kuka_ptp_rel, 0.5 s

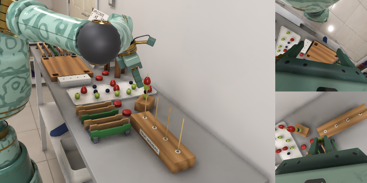R joints 78 92 -78 135 93 -97 -70, 367 -425 178, 32 -22 -92, -57 -82 0, 20. L joints 123 41 -92 143 146 -100 131, 255 138 282, 0 0 -100, 0 100 0, 110. Torso joints 365. Base. Camera -282 -969 548, 69 58 -43, 67 -74 8

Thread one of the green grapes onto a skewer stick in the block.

R: PTP_REL {A1 4.13, A2 17.70, A3 -3.08, A4 -10.02, A5 5.39, A6 16.07, A7 -41.37}
R: GRIP(17.8)
L: PTP_REL {A1 0.02, A2 -0.05, A3 0.00, A4 -0.02, A5 0.01, A6 0.01, A7 0.02}
